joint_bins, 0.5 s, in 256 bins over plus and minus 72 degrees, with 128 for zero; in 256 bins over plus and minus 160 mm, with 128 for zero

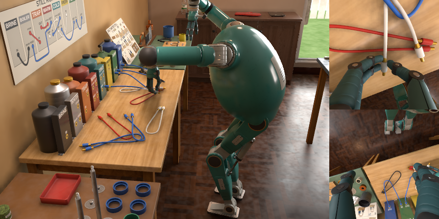R joints 114 72 -40 128 125 -112 2, 327 -177 300, 0 0 -100, 0 100 0, 126, tips 0 -75 146, 12 74 147, -12 74 147. L joints 106 63 -85 112 93 -76 146, 451 138 42, -5 -3 -100, -28 -96 5, 8, tips 0 14 145, 12 -9 146, -12 -12 146. Torso joints 400. Base. Camera -286 1756 821, 34 -82 -45, -93 -38 -2

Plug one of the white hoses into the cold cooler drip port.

128 128 128 128 128 128 128 255 128 128 128 128 128 128 128 128 128 131 131 130 111 133 116 43 0 128 128 128 128 128 128 128 128 128 128 128 128 128
